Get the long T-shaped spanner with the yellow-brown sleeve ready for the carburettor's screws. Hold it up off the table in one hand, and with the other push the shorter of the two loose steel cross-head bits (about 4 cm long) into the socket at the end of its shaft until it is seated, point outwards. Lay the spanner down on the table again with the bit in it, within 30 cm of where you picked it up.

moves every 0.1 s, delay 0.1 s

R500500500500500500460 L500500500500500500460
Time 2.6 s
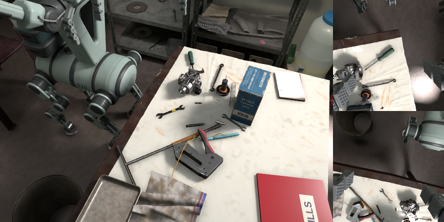C551 R446617419500600500536500593116e365581408 L525636488500600500536500593116e501589569

R504504496500505500460 L501502496499495499460
R511511490500513500460 L502505488497487498460
R517518483500520500500 L504508481496480497500
R522523479500525500460 L505509478495476497460
R524525478500528500460 L505510476493474497460
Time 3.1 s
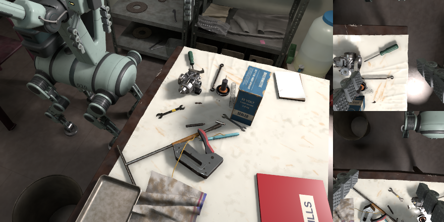C551 R451623414500600501557500583098e368580408 L526639482504600496514503599093e501589567

R525525477499529499460 L505510475492472497460e496496490
R524525477499529499460 L505510475492472498462e495495489
R524525477500529499462e522502493 L505509474491473498500
R525526477499529499500e524507489 L506510475490473499500
R525526477499529499500e524510487 L505511475490473499500
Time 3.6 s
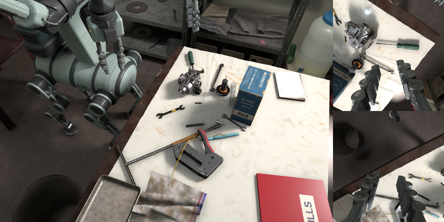C551 R465637401499600501592500540026e379577407 L529645468513598486462519591033e499587560

R525525477499529499500e525509489 L505510475490473500500
R525525476500529499500e525511489 L505510474489473501500
R525525477500529499500e526509492 L506510475489473501500
R525526477499529499500e526511492 L505510476488474501500
R525526477499529499500e527513492 L505510475487474502500
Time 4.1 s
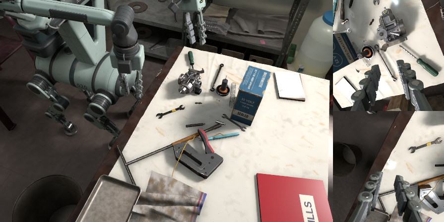C551 R479651388499600501599501484024e394582402 L532651454523594476422533554033e497587552

R525526477500529499500e527517492 L505510475487474503500
R525525477500529499500e527517493 L505510475487475504500
R525525477499529499500e528516496 L505510475486475504500
R525525478499529499500e528519495 L505510475486475504500
R525525478499529499500e529520497 L505510475485475505500
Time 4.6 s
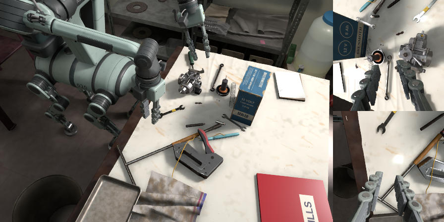C551 R493665375499600501575501434024e411591399 L535656440531589466406534501033e495587543

R523523479499526499500 L505510475484476505500
R519518483499521499500 L505510476484477506500
R512511489499514499500 L505509476484477507500
R505505495 L505509475484477507500e499512483
R501500500500501499500 L504509478485480506500e505517488
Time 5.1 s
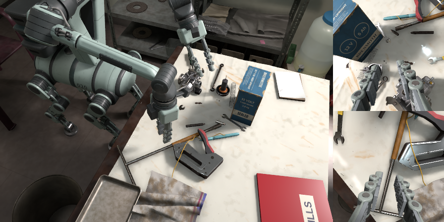C551 R503675366499600500545500410024e425600399 L539662426539581457414515451033e491589532

L504508482487483505500e504514491
L502505488491489504500e502509493
R500500500 L501501495e502504498
hold
hold
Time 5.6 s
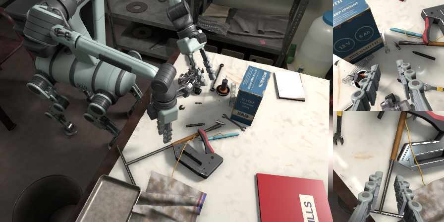C551 R503675367500600500544500410024e425600399 L540665419543577453426500432033e493596527

R500502500 L499500500500500500500
R501509499
R501518498
R501526498
R501529498
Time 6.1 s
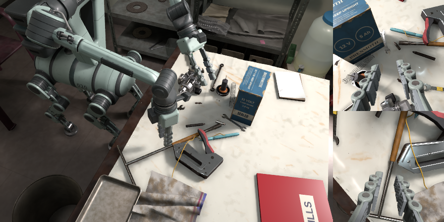C551 R503681366500600500544500410024e426601398 L540665419543577453426500432033e493595528

R501523499
R500515499
R499510500 L500500500
R500509500
hold
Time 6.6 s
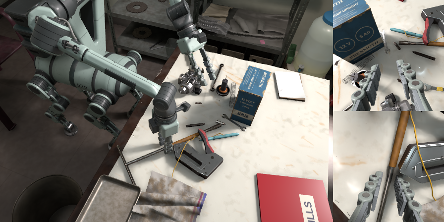C551 R503691366500600500544500410024e428606397 L540665419543577453426500432033e493595528

R500501500
R500500500500500500476
R500500500
hold
hold
hold
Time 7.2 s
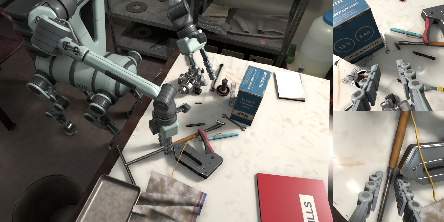C551 R503692366500600500544500410023e428606397 L540665419543577453426500432033e493596527

hold
hold
hold
hold
hold
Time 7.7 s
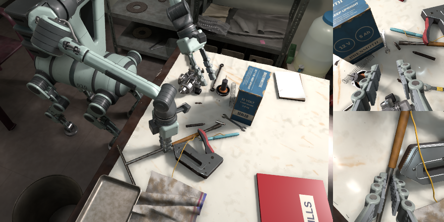C551 R503692366500600500544500410009e428606397 L540665419543577453426500432033e493596527

R497500507500504500500
R495499514500508500500
R493499519500510500500
R492497521500510500500 L501501499
R493491520500509500500 L502505494499501499500e503507498
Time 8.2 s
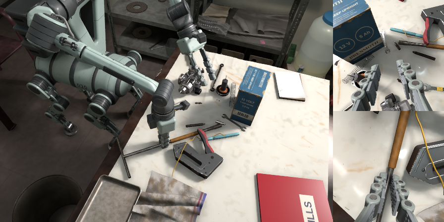C551 R501692371500600500534500406009e425602397 L540665419543577453426500432033e493596527

R494483516501508500500e487492499 L502511488497501497500e506514495
R491474511504509500500e480497494 L504518482495502496500e506521490
R484470505506510500500e476496493 L506522476494503496500e507528487
R477476505509512500500 L507524474494503495500e508535485
R473487507510513501500 L507523475494502494500e507537487
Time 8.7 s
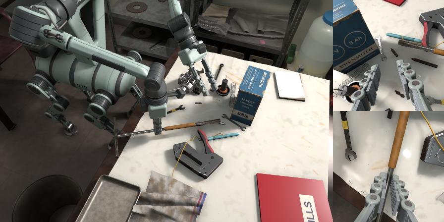C551 R495682378500600504516504401009e416597396 L542672411545572447424499435033e496605523

R475494505509511502500 L505520479495502495500e504532490
R483496504506508501500 L503514485496502497500
R491497502503505501500 L502506493
R497498500 L501501498499500499500
R500499500
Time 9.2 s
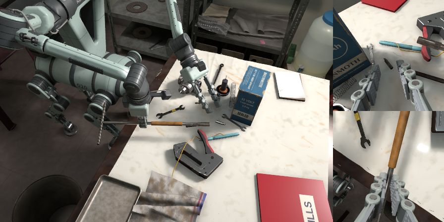C551 R485678381501599517498517401009e405598393 L545681401548564440422500437033e497619518

hold
L500500499
L504505495
L508512490
L512517484
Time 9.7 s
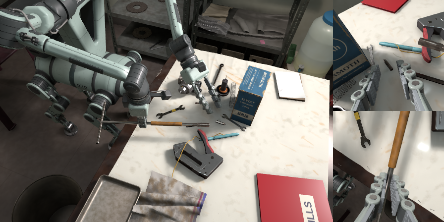C551 R485678381500599517497517401009e405598393 L546682400549564440422500437033e497621517

L514518482
L511515486
L507510491
L505506493
L504505495
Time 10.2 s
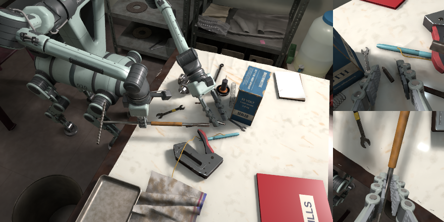C551 R485678381500599517497517401009e405598393 L552691393548564440422500437033e491636507

L502503497
L502501499
hold
L500501500500500500467
L500501500
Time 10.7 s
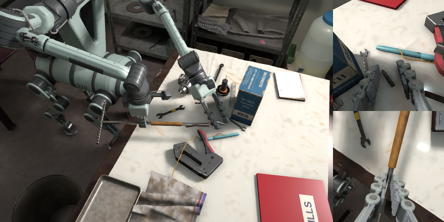C551 R485678381500599517497517401009e405598393 L553692391548564440422500437033e488640504

hold
hold
hold
hold
hold
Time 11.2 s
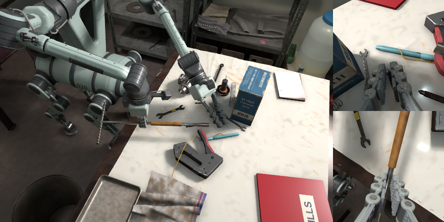C551 R485678381500599517497517401009e405598393 L553692391548564440422500437008e488640504

hold
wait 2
L500500500500500500510
L500500500500500500509
hold
hold
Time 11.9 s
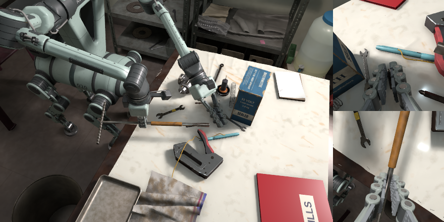C551 R485678381500599517497517401009e405598393 L553692391548564440422500437007e488640504

hold
hold
L500501501
L499501503
L498501503
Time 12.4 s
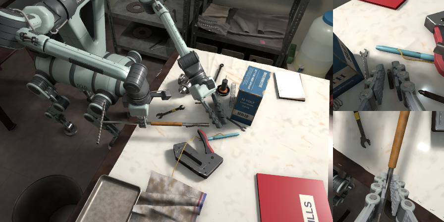C551 R485678381500599517497517401009e405598393 L553692391548564440422500437016e488640504

hold
hold
L499501501500500500492
L499501501500500500492
L499501500500500500492
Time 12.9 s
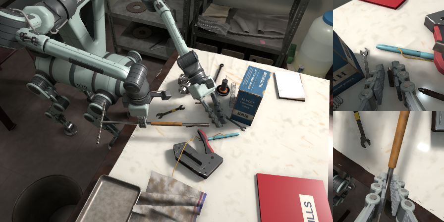C551 R485678381500599517497517401009e405598393 L552692392549563440422500437017e490638506

hold
hold
L500501501501500501488
L500501500
L500501500500500500500
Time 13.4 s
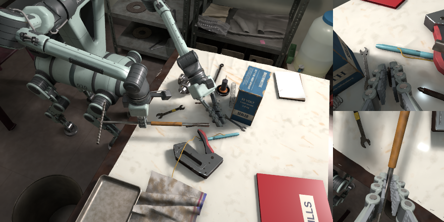C551 R485678381500599517497517401009e405598393 L552692392548564440422500437008e490638506

hold
hold
R495495503504498500500 L500491500
R488490507508496500500 L500481500499499501500
R482485512511495500500 L497472503495494504500
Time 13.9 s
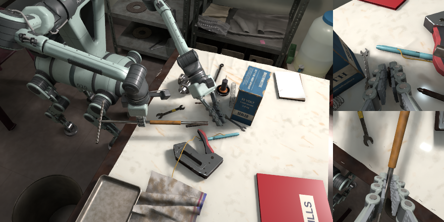C551 R483677382499598521500521402009e404598393 L552690392548564440422500437008e490637506

R479482515513493501500 L493472506490489507500
R478481516515493501500 L491479508487486509500e512475516
R478481515515493501500 L490486508485485511500e511482515
R481485512512494501500 L490489507484484512500e508485513
R487489509509496501500 L490490508484484512500
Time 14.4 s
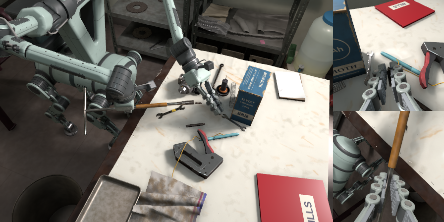C551 R471668389494589544511545411009e396602390 L548678395554558438441473424008e495625513

R493494505 L490490508484485512500
R498498502 L490490508483485513500
L491490508483485513500
L490490508483486512500
L490490508482487512500
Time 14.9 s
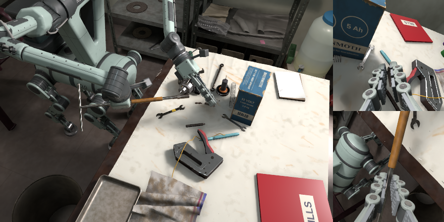C551 R469666391492587549513550414009e394602389 L542672400559551437474438426008e499620520

L490490508482487512500e507502509
L489491507483487512500
L488491506484489511500
L485494503488493507500
L484498501494496504500
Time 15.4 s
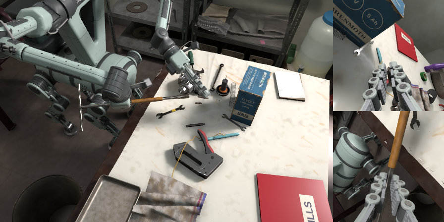C551 R469665391492587549513550414009e394603389 L536667404564543436505415448008e503622526

L488499499
L495500499
hold
L500500500
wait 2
L497502502500501501500
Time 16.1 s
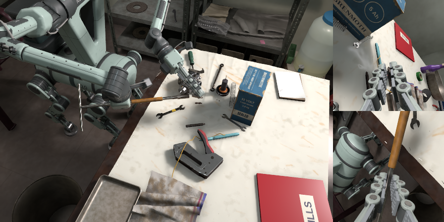C551 R469666391492587549513550414009e394603389 L531667403564542436508413450008e503623525

L494503503
L495502502e500497501
L495501500
hold
L499500500
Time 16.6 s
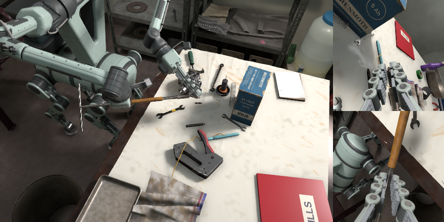C551 R469665391492587549513550414009e394602389 L529668404563543435508414450008e503622526

L500500499
L499500498
L499501498
L500501498500499500500
R500498500501499499500 L499501499500494497500
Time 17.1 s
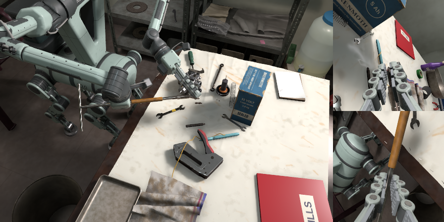C551 R469666391492587549513550414009e394602389 L529668403563543436508414450008e503622525

L496499501501489493500
L494499502501486492500
L494498503501486492500
L495498503501489494500
L496498502501492496500
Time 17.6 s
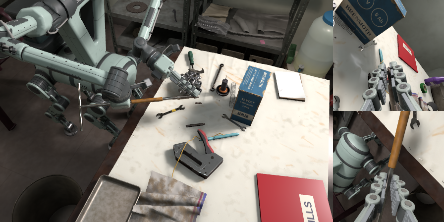C551 R469665391492587549513550414009e394602389 L527668404579536450508413451008e496623515

L497499501
L498500500500499499500
hold
hold
L497500500
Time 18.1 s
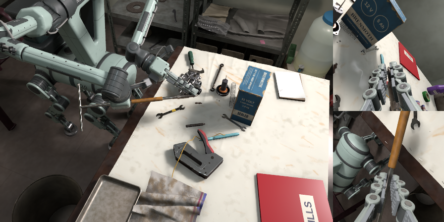C551 R469665391492586550513550415009e394602389 L526667405584533456508413451008e493624511

L495500499
L494500499
L495500499
L495500499
hold
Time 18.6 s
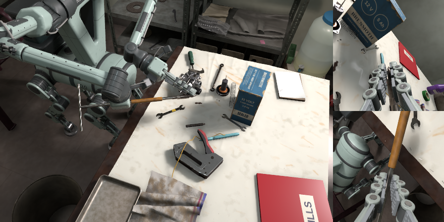C551 R468665391492586550513550415009e394603389 L524667405584533457508413451008e492624511

L498500500
L500500500500501500528
hold
hold
hold
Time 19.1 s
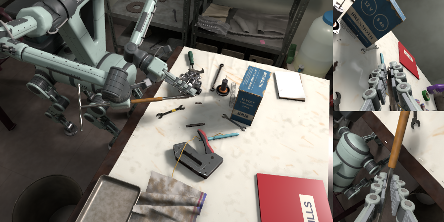C551 R469665391492586550513550415009e394602389 L524667404584533456508413451011e493624511

hold
hold
L500499500
L495498503
L490495506
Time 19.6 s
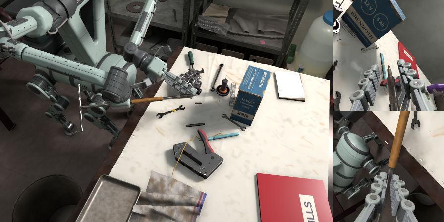C551 R469665391492586550514550415009e394603389 L524667405584533456508413451036e493624511

L486492510
L485490513
L489491514
L494493511
L498496506
